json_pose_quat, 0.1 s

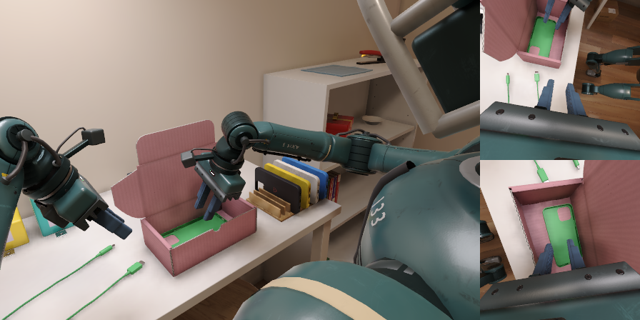R 526 10 88, 32 25 -91, 95 -3 32, 28. L 476 210 167, -1 -54 -84, -100 1 1, 24. Base. Camera 4 331 485, 70 -58 -42, -64 -77 -2
{"right": {"position": [0.526, 0.010, 0.088], "rotation": [0.025, 0.688, 0.696, 0.205], "gripper": 0.028}, "left": {"position": [0.476, 0.210, 0.167], "rotation": [0.204, 0.676, -0.681, 0.197], "gripper": 0.024}, "base": [0.000, 0.000, 0.000]}

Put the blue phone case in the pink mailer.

{"right": {"position": [0.523, -0.018, 0.117], "rotation": [0.024, 0.724, 0.655, 0.216]}, "left": {"position": [0.477, 0.209, 0.166]}}
